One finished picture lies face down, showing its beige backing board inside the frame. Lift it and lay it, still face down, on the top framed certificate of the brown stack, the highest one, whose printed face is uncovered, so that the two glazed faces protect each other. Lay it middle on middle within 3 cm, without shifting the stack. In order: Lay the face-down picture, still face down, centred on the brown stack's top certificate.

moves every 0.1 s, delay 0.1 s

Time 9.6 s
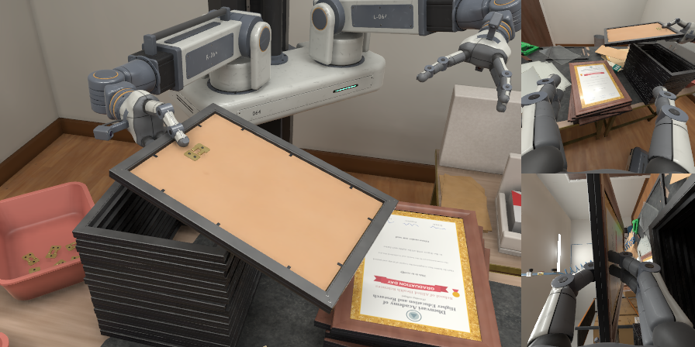C534 R473601413562501421499600501000t500491644i512505645m488507646e445601484 L591601469444533424418491556126t500575645i512426647m488426647e609586535

R548502475500511499500
R550503477499512499500 L500499501
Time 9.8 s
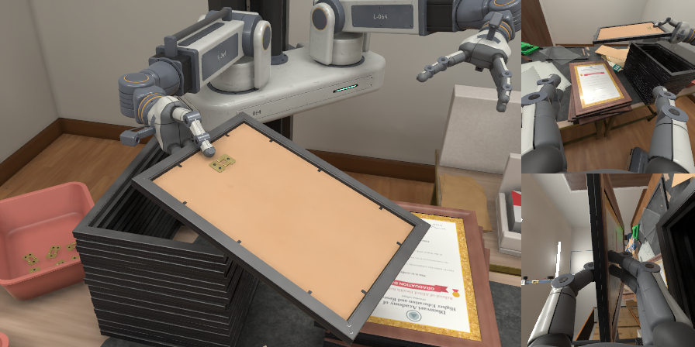C534 R481601408557502418499600502000t500491644i512505645m488506646e451601483 L591601469444533424418491556126t500575645i512426647m488426647e609586535

R551503480499513499500
R552504485499514499500
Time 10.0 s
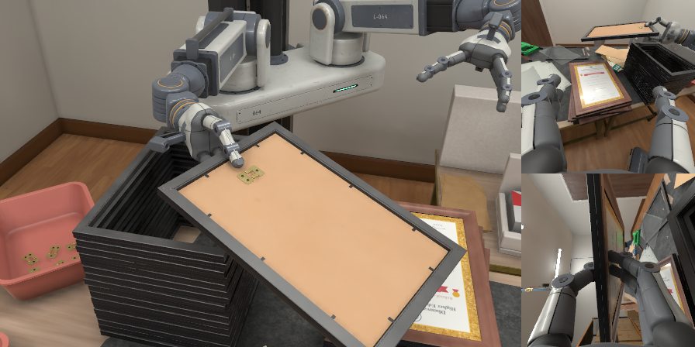C534 R491602403549502413499600501000t500491644i512505645m488507646e462601481 L591601469444533424418491556126t500575645i512426647m488426647e609586535

R554505489499514498500
R555507495499514498500
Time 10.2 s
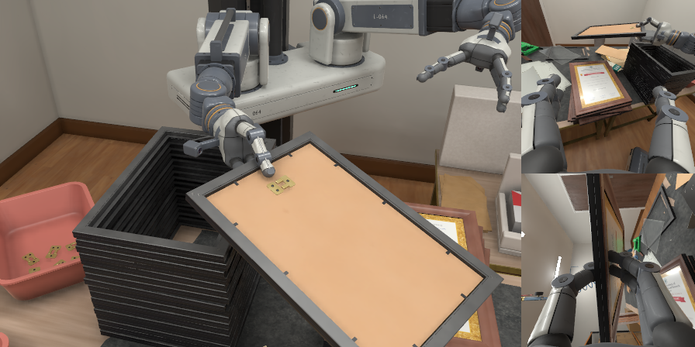C534 R502604400540502408499600501000t500491644i512505645m488507646e475603481 L591601469444533424418491556126t500575645i512426647m488426647e609586535

R555509502499514499500
R553509511498514499500
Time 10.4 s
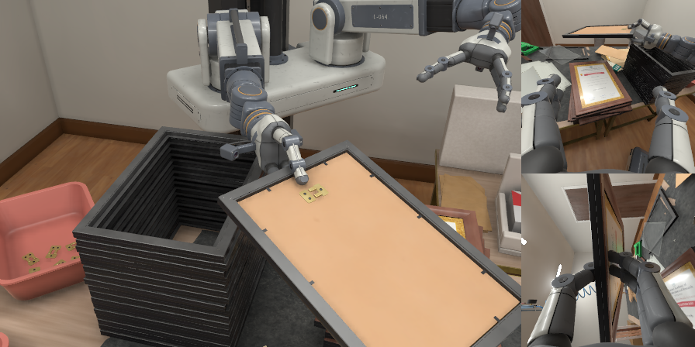C534 R514606399530501405500600501000t500491644i512505645m488506646e489604481 L591601469444533424418491556126t500575645i512426647m488426647e609586535

R551509518498515499500t500530480i500478488m500474485
R548508524497515498500
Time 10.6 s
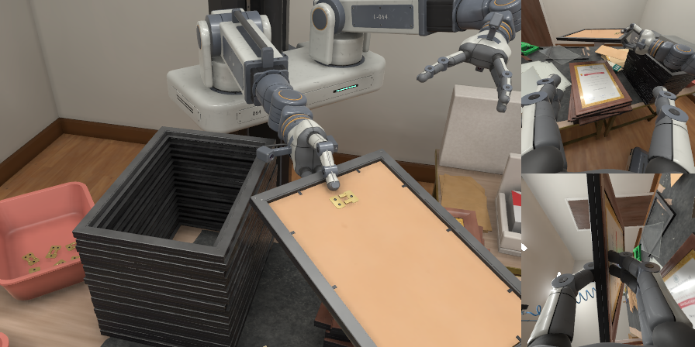C534 R525610401520501402500600501000t500491644i512505645m488507646e502607484 L591601469444533424418491556126t500575645i512426647m488426647e609586535

R544511530497514499500
R539513534497513499500
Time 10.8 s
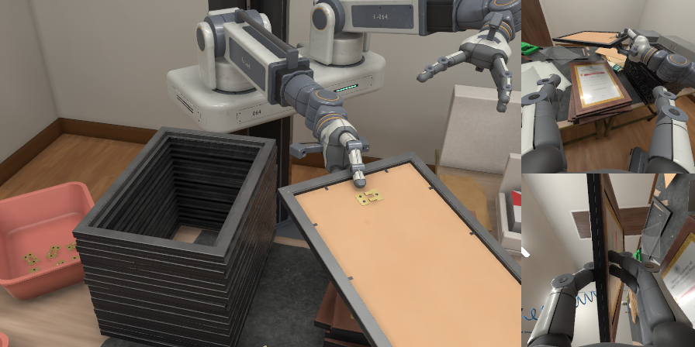C534 R538613409506499400500600499000t500491644i512505645m488506646e521611491 L591601469444533424418491556126t500575645i512426647m488426647e609586535

R536514537497513499500
R533516540496512499500
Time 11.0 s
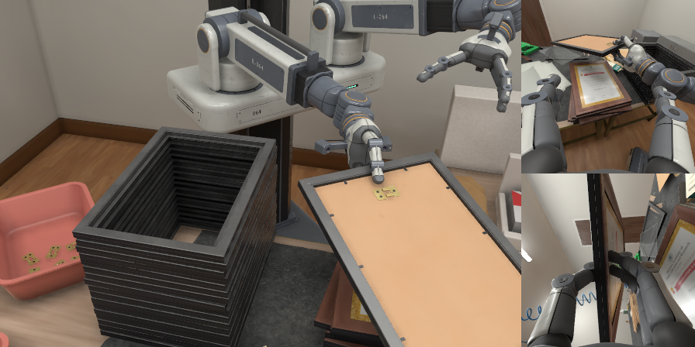C534 R545617417496498400500600498000t500491644i512505645m488507646e532615497 L591601469444533424418491556126t500575645i512426647m488426647e609586535

R531517541496512500500
R528516542496512500500
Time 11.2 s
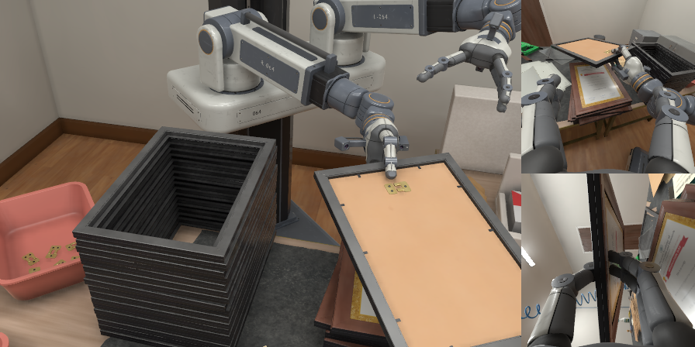C534 R551620424490496401500600496000t500491644i512505645m488507646e537617501 L591601469444533424418491556126t500575645i512426647m488426647e609586535

R527517543496512500500
R526519543496512500500
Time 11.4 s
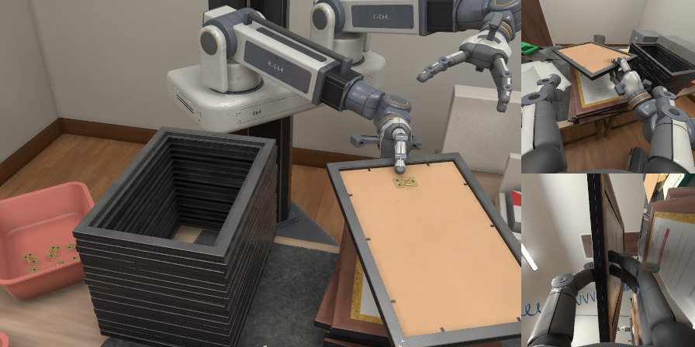C534 R557624433481494402499600494000t500491644i512505645m488507646e546621507 L591601469444533424418491556126t500575645i512426647m488426647e609586535

R525519542496512500500
R525521541496513501500
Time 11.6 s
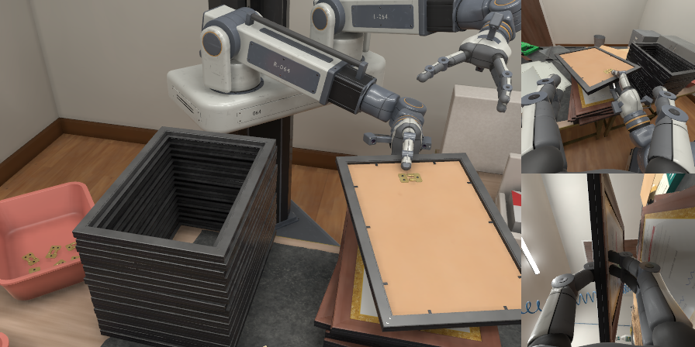C534 R562629443473492404498600492000t500491644i512505645m488507646e556626513 L591601469444533424418491556126t500575645i512426647m488426647e609586535

R524522539496514501500
R521523531496514501500
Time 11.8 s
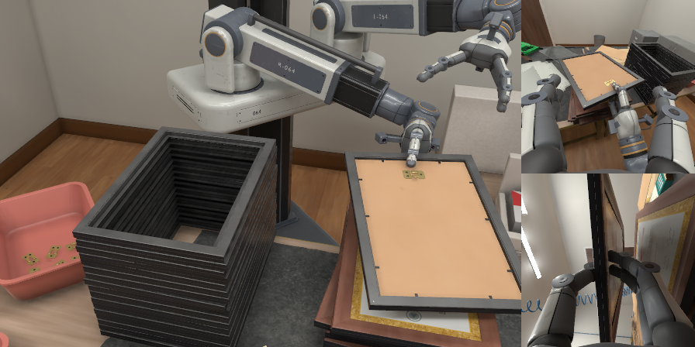C534 R567633452464490407496600491000t500491644i512505645m488507646e565631518 L591601469444533424418491556126t500575645i512426647m488426647e609586535

R515522522496514501500
R508520510496511501500
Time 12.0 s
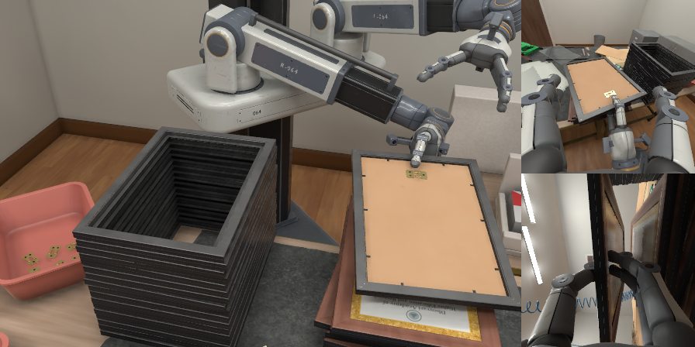C534 R572640460452487413494599489000t500491644i512505645m488507646e579639522 L591601469444533424418491556126t500575645i512426647m488426647e609586535

R502518502497507501500
R499517499
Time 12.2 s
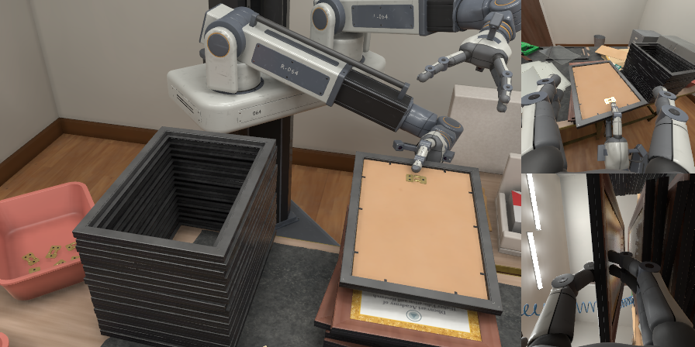C534 R573643460449486415493599488000t500491644i512505645m488507646e582642521 L591601469444533424418491556126t500575645i512426647m488426647e609586535

R499518499
R499516499
